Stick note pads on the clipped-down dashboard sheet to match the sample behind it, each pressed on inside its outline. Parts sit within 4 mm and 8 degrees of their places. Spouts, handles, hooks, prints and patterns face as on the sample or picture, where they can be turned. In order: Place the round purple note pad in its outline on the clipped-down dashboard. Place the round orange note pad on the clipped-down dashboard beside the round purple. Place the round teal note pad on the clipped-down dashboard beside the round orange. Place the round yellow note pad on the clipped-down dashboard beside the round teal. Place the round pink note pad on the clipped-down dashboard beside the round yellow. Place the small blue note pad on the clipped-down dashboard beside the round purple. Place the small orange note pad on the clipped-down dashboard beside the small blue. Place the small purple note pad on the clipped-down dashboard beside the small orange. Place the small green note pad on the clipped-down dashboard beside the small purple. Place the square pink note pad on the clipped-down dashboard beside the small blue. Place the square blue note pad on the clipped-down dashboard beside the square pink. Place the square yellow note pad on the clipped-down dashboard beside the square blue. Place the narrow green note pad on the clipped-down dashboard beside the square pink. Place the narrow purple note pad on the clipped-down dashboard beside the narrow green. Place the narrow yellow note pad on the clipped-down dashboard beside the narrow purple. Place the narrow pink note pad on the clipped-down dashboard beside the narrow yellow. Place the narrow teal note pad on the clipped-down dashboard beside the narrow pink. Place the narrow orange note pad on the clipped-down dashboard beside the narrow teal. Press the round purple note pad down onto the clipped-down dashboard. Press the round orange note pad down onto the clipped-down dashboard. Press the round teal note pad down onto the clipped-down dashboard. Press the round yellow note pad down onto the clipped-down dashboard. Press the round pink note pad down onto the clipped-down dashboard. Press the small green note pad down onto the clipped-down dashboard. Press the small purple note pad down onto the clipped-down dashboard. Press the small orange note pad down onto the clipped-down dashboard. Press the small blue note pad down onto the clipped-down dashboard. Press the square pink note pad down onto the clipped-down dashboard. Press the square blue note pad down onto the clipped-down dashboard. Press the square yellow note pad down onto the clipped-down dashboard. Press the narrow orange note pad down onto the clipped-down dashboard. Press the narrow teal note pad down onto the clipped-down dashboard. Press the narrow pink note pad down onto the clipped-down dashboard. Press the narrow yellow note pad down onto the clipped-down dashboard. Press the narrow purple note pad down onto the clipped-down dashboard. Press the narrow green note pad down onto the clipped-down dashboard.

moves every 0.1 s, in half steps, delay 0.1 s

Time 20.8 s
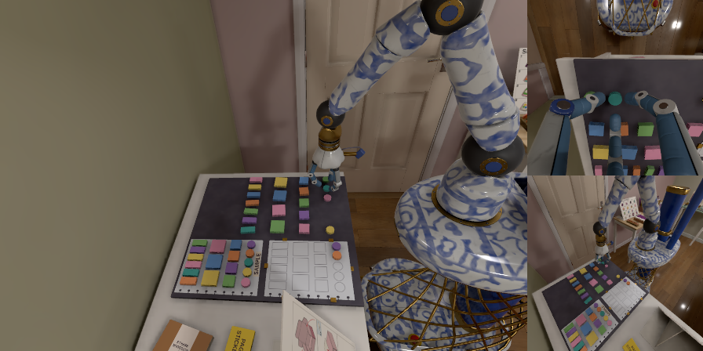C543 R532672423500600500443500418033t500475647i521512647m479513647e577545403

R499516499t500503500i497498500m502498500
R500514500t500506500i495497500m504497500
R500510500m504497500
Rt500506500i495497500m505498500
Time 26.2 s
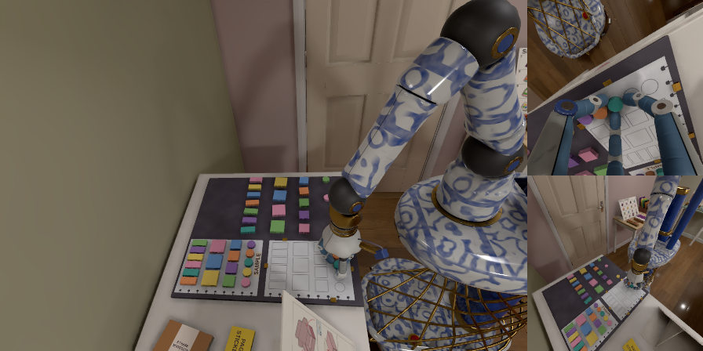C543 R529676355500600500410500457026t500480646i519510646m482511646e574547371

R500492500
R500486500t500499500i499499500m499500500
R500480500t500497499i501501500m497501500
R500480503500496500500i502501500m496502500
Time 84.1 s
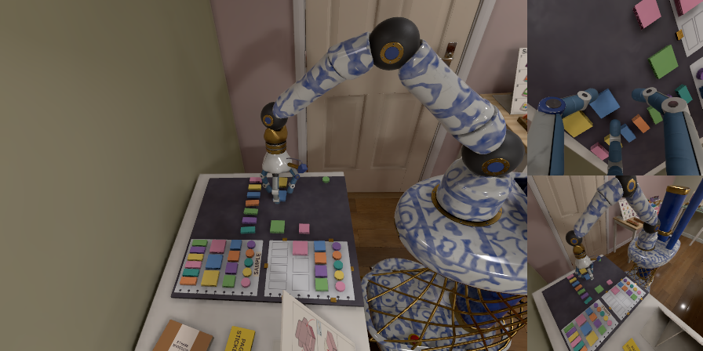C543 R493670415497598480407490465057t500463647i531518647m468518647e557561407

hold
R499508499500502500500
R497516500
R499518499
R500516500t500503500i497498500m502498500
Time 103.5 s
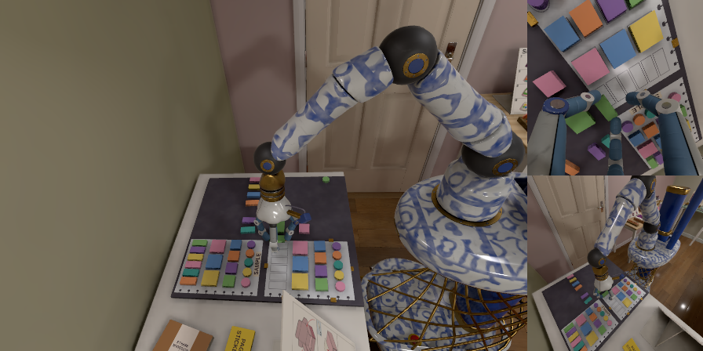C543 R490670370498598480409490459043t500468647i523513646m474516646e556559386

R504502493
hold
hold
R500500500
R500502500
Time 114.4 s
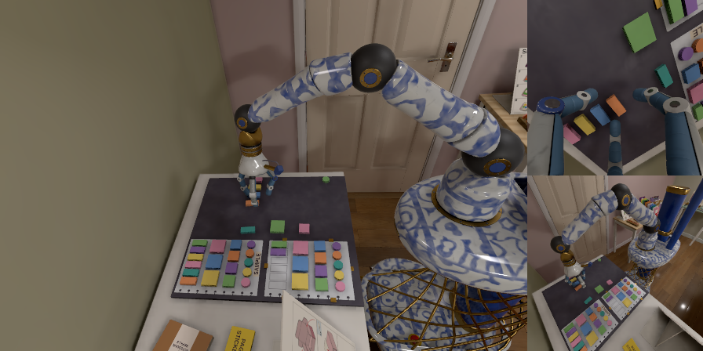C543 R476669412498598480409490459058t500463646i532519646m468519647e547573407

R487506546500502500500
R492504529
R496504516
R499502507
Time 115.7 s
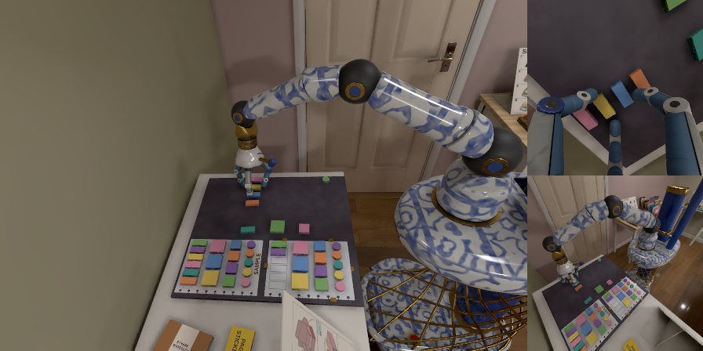C543 R471673427498598480409490460058t500463646i532519646m468519647e544582413

Rt500504500i496498500m504497500
R501504499t500499500i496498500m504497500
Rm504497500
Rt500502500m501499500
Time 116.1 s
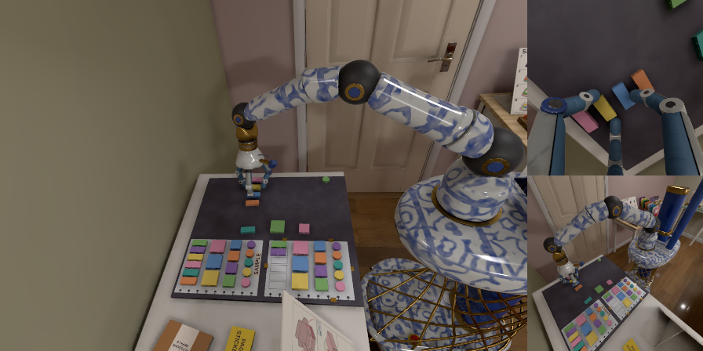C543 R472675427498598480409490460049t500466646i528516646m472517647e544583413

hold
R500502500t500503500m501499499
Rt500503500
R499502499500500500500m502499500
hold
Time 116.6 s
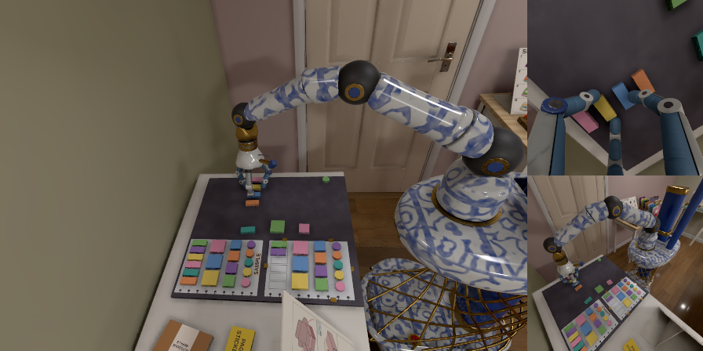C543 R472675427498598480409490460046t500467647i525515646m473516646e544583413

R499498499i499499500
R500494500t500503499
R501484499t500503499i498499499m502497499
R503474494
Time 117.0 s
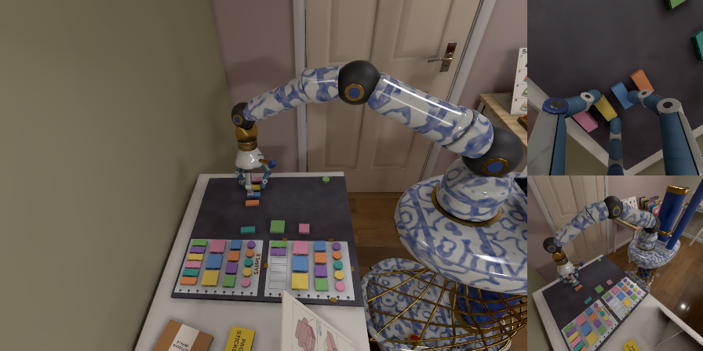C543 R471674427498598480409490460045t500468647i525514646m474516647e544583413

R505474480t500502500
R509480464
R515486440
R521490423500498500500
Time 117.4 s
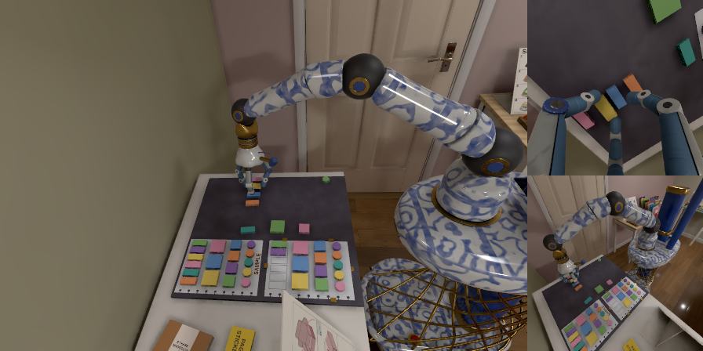C543 R473670423498598480409490460044t500468647i523513646m474516647e545578411

R524492410
R527496404
R527498402
R527498402499498499500
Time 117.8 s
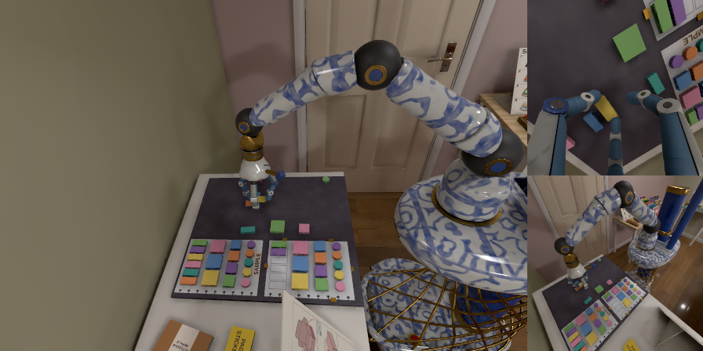C543 R478668404497598481409490460044t500468647i523514645m474516647e549568402

R527498402
R526500403
R526502403
R526504403
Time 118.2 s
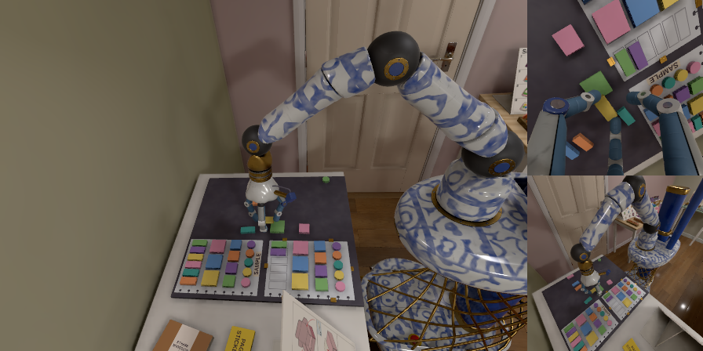C543 R483668386498598480409490459044t500468647i523514645m474516647e553562392

R524504410500498500500
R521506420
R517506439
R512506456
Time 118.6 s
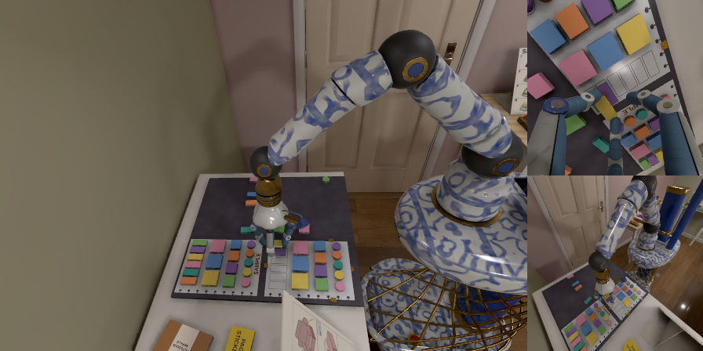C543 R489669364498598481410490458044t500468647i523514645m474516647e555560383

R508506474
R505504486
R503502494
R500500497
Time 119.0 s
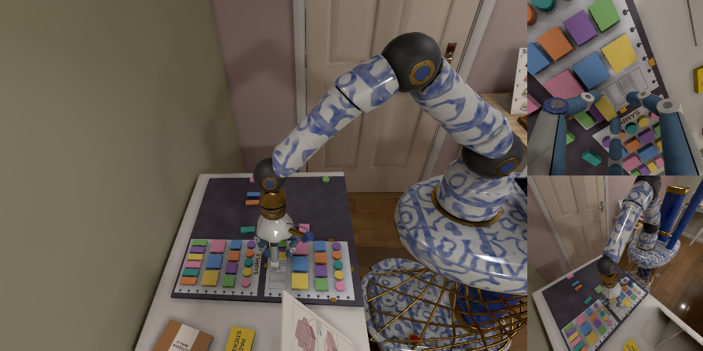C543 R491671357498598480410490458044t500468647i523514645m474516647e555559380

hold
R500500500
hold
hold
R500508500
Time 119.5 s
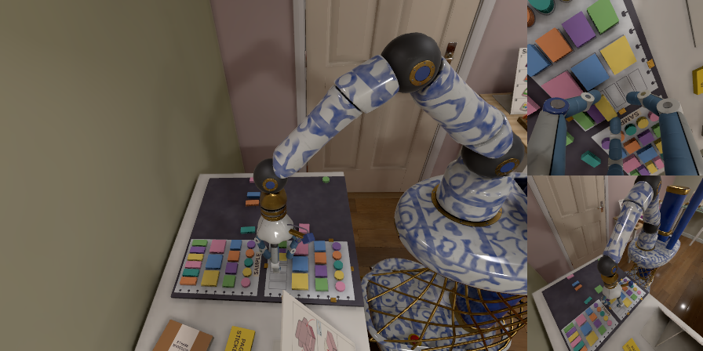C543 R491671357498598480410490458044t500468647i523514645m474516647e555560380

R500514500
R500516500t500503499m501498499
R500514500i501500500
R500512500
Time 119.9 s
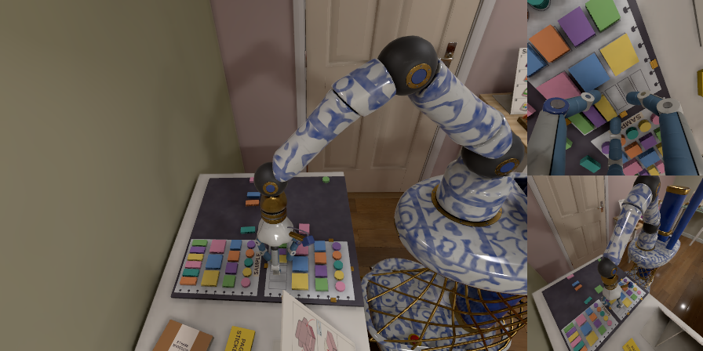C543 R491674357498598480410490458044t500468647i523514645m473516646e554561380

R500508500t500502500m501498500
Rt500501500i499500500m501499500
R500500500t500499500i500501500m499500500
Rt500498500i501501500m499500500
Rt500497500i502501500m498501500
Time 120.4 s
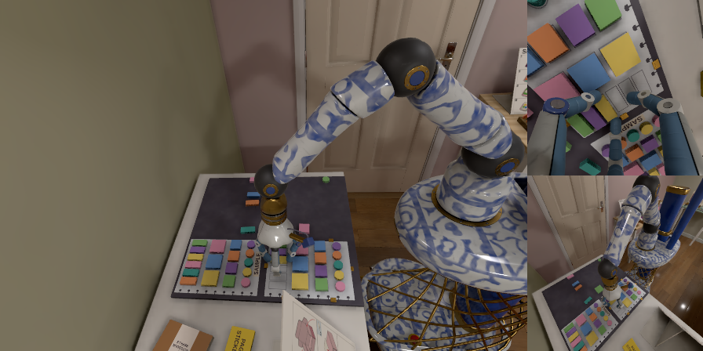C543 R491675357499598480410490458045t500468646i524514646m473517647e554561380

hold
hold
hold
R499496501t500498501
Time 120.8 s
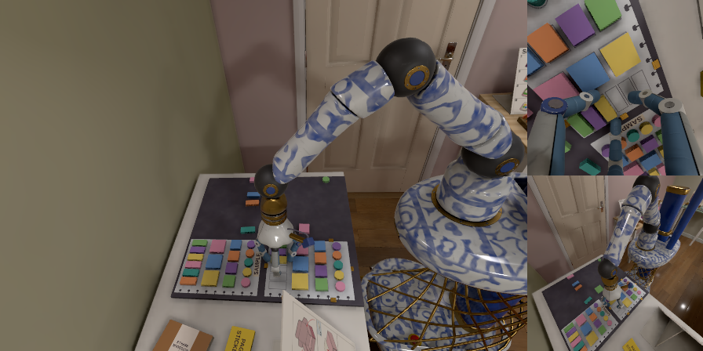C543 R491675357498598480410490458048t500467646i525515646m472517646e554561380

R499490501m499500500
R497484500t500499500i502501500
R497482500t500498500i505503501m498501500
R497482506t500497500i506504501m497501500
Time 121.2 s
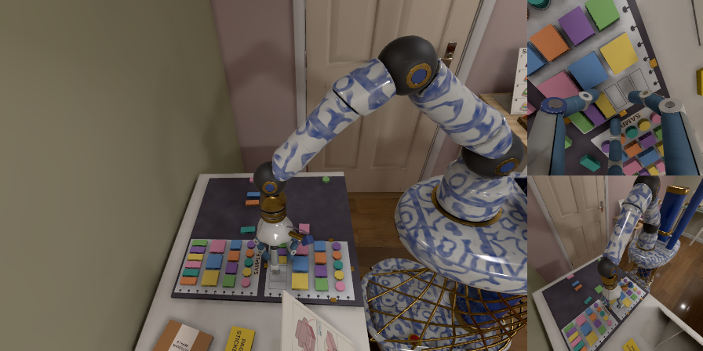C543 R491673357498598480410490458050t500465647i526515646m471518646e554561380

R496484513t500498500m497501500
R494486527
R491490544i502501500
R486492567
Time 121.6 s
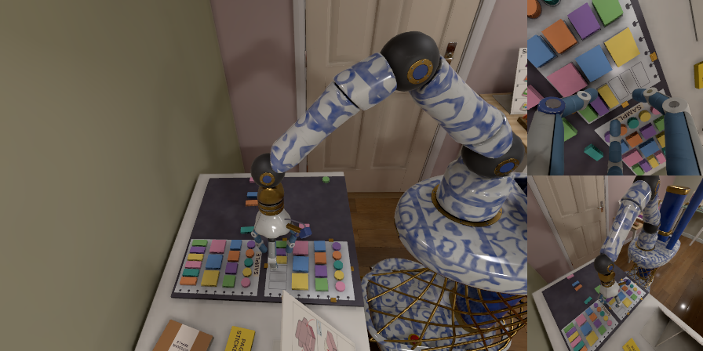C543 R489669361498598480410490458058t500463647i531519647m468519647e555560382

R481494587
R479496601500502500500
R477498608e488516541
R476500610
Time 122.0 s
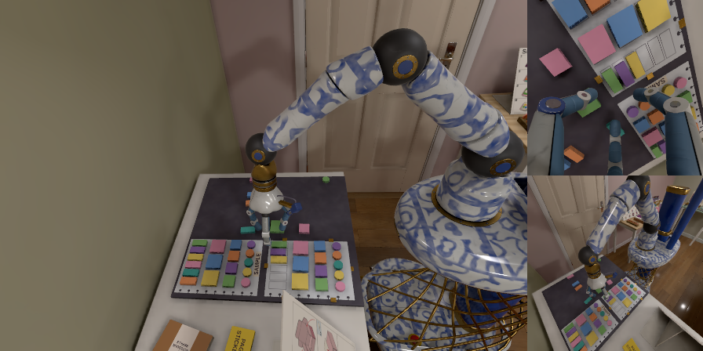C543 R485668380498598480409490459059t500463647i533519647m468519647e554561390

R476500607
R477500608
R477500608500502500500
R476502610
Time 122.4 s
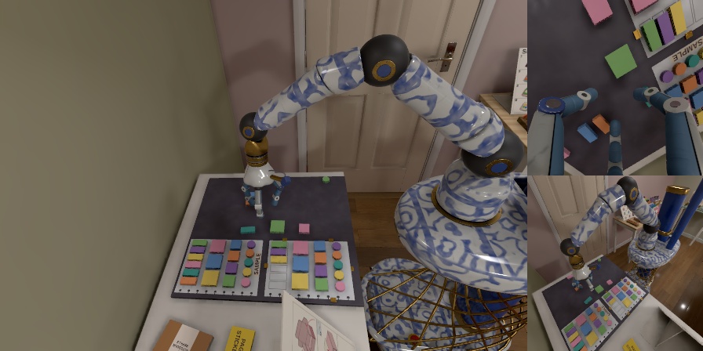C543 R480668400498598480409490459059t500463647i533519647m468519647e551566400

R476504607
R479506598
R481506587501502501500
R485506568
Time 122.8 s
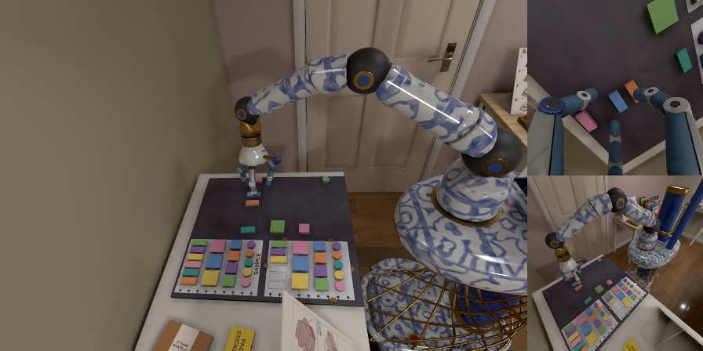C543 R475669425498598479409490460059t500463647i533519647m468519647e547576411

R489506550
R494504530
R496504516
R499502507
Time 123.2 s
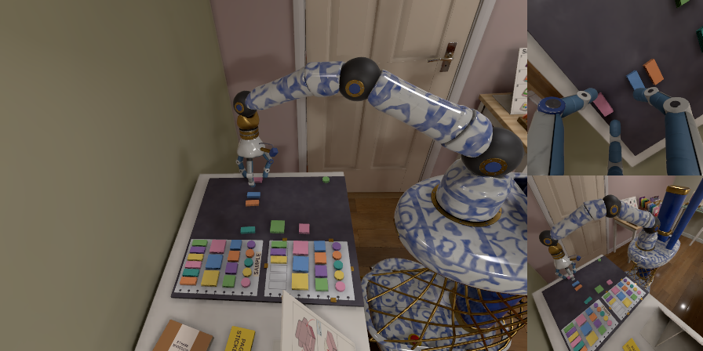C543 R473670435498598480409490460059t500463647i533519647m468519647e545583417

R500502503
hold
hold
R497508500500498500500
R497516500500496500500
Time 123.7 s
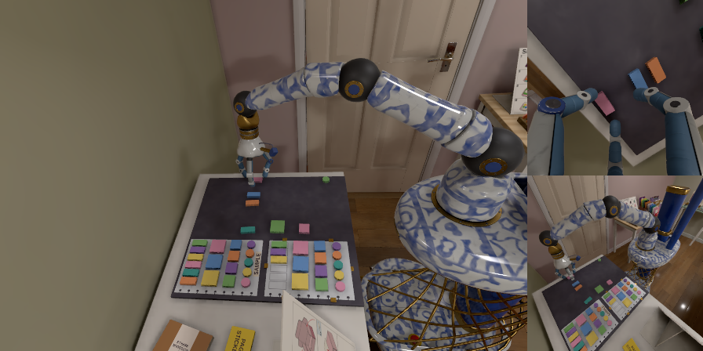C543 R473670435498598480409490461059t500463647i533519647m468519647e545583417

R500518500
R500516500t500503500i498498500m502499500
R500514500t500506500i496497500m504497500
R500510500
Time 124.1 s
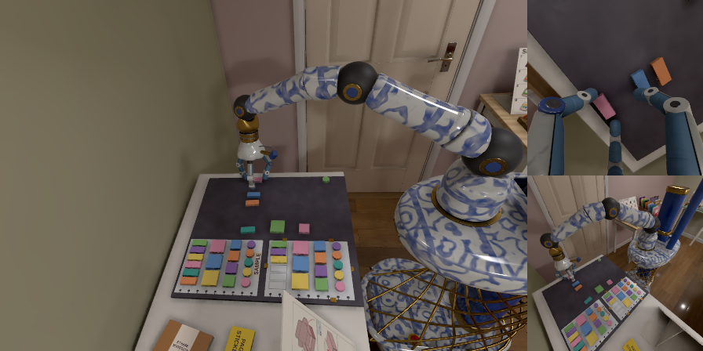C543 R472674435498598480409490459058t500463647i532519647m468519647e544586418

Rt500501500i496498500m504497500
Ri496498500m504498500
R499504499t500503499i498499499m502499499
hold
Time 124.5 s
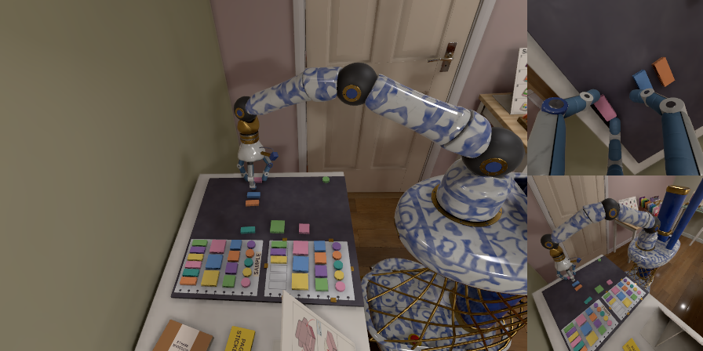C543 R472675436498598480409490459048t500466647i527515646m473516647e544586418

hold
R499502499
hold
R499500499
hold
R499496499m501498500
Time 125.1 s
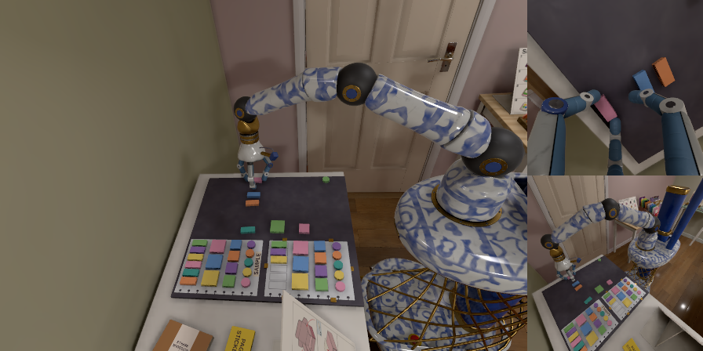C543 R472675436498598480409490459047t500467646i527515646m473516646e544586418

R499492499
R500482497
R503476494
R505478480
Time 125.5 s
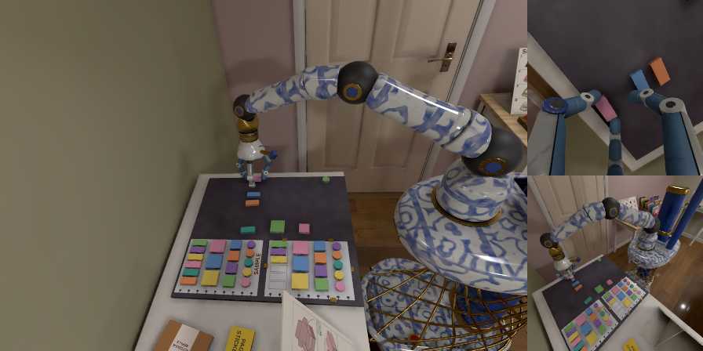C543 R472673435498598480409490459047t500468646i527515646m472516646e544585417

R508482463
R512486437
R516488419
R520492406
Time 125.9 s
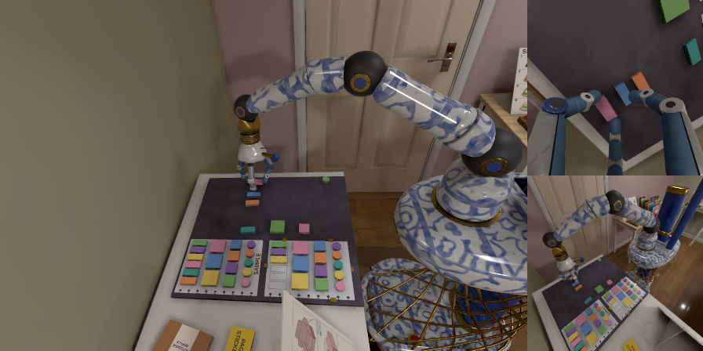C543 R474669425498598480409490459047t500468646i527515646m472516646e546578413

R521496402
R521498399499498499500
R521498396
R521498396
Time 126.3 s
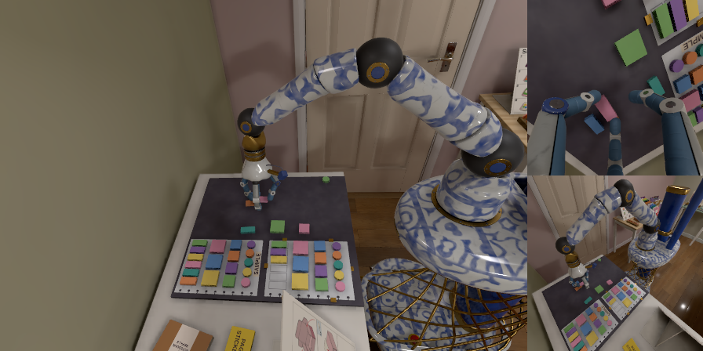C543 R479668404498598480410490458047t500468646i527515646m472516646e550568403

R523500398
R521500399500500500500e513476446
R520500398
R521500396
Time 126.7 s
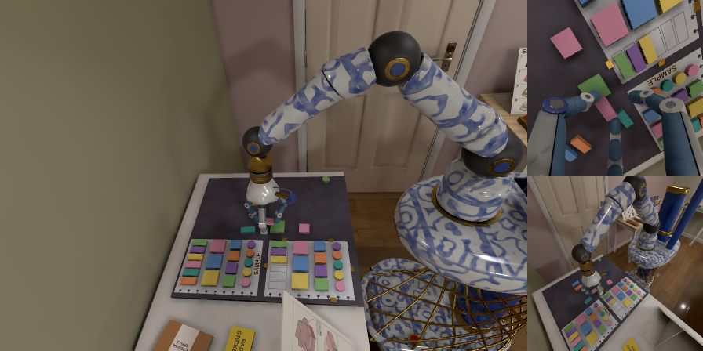C543 R483668384498598480410490458047t500468646i527515646m472516646e553563393

R521502399
R520506406
R518506417m502499499
R514506436
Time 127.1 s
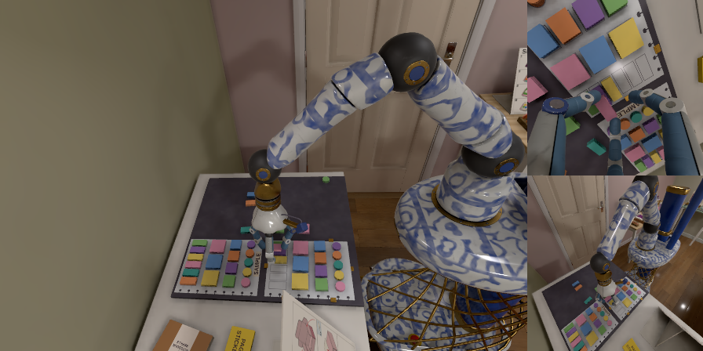C543 R488669361498598480410490458047t500468646i527515646m472516646e555560382

R510506454
R505506472
R502504483
hold
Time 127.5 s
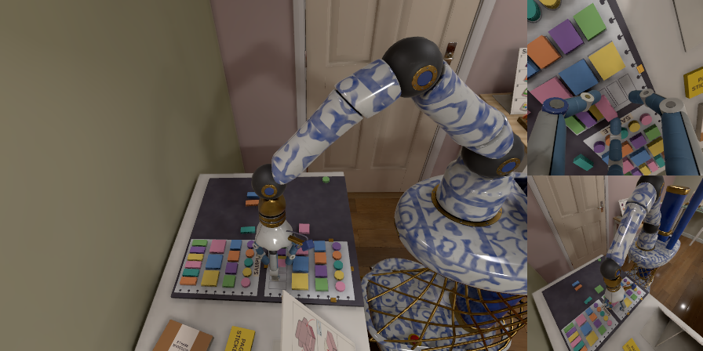C543 R490671352498598480410490458047t500468646i527515646m473516646e555560377

R501500499
hold
R500500500
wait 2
R501506501500496506500
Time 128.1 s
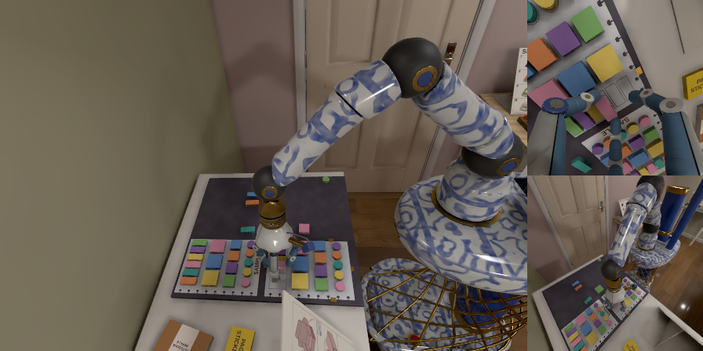C543 R490671351498598480410490458047t500468646i527515646m473516646e555560377

R503512500502494510500
R503514500m501498500
R500512500500500503500
R500512500
